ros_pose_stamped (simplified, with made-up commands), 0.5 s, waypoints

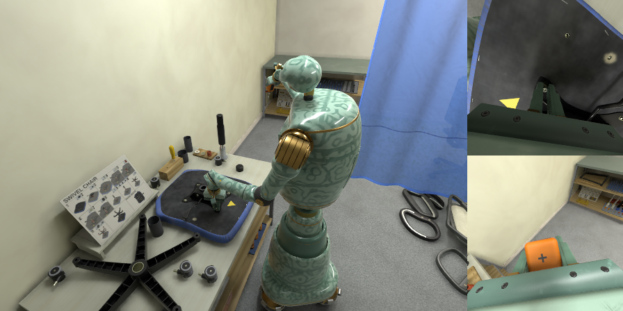R 425 -749 1127, 51 -64 -57, -71 -69 15, 42. L 450 138 728, -1 0 -100, 98 18 0, 9. Base. Camera -71 980 1745, 35 -74 -57, -92 -40 -5
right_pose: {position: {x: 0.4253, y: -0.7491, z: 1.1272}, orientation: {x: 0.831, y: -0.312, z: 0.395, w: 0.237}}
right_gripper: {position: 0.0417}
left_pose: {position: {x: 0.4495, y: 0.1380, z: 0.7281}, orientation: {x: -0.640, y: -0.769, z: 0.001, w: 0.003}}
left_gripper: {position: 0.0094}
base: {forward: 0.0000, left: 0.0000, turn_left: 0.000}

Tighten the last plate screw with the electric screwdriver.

right_pose: {position: {x: 0.4244, y: -0.7497, z: 1.1287}, orientation: {x: 0.831, y: -0.311, z: 0.396, w: 0.238}}
right_gripper: {position: 0.0316}
left_pose: {position: {x: 0.4510, y: 0.1357, z: 0.7335}, orientation: {x: -0.791, y: -0.612, z: -0.001, w: -0.002}}
left_gripper: {position: 0.0045}
base: {forward: 0.0001, left: 0.0000, turn_left: 0.000}
